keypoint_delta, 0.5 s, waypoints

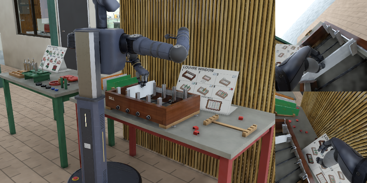R 280 352 1906, 0 100 0, 16 0 99, 20, tips 16 29 124, 24 64 126, 6 65 125, -10 40 66, -21 39 59. L 21 518 1913, 2 100 -4, -67 4 74, 0, tips 15 -38 125, 23 -54 125, 6 -53 125, -10 -43 56, -22 -42 50. Base. Camera 683, 0 28 96, 100 1 0

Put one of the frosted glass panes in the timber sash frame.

R500500500499500495500500504t500500500i500501499r500500500l500500500 L500514500503500496497500503t500487496i499506498m499509496r500501500l501501500 B500500500
